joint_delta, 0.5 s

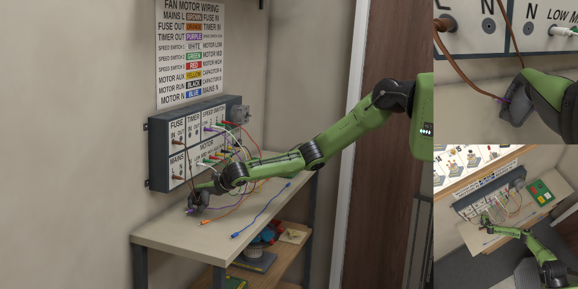R joints 13 44 67 -57 104, 515 -630 13, 49 -9 -87, -10 -99 5, 1, tips 18 34 107, 19 56 108, 6 44 67, -10 41 60. Torso joints 757. Base. Camera 1354 577 647, -60 -76 -25, -79 61 2

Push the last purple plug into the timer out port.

R481450648416555499t500505498i501495497m500501497r499502496 B500500500
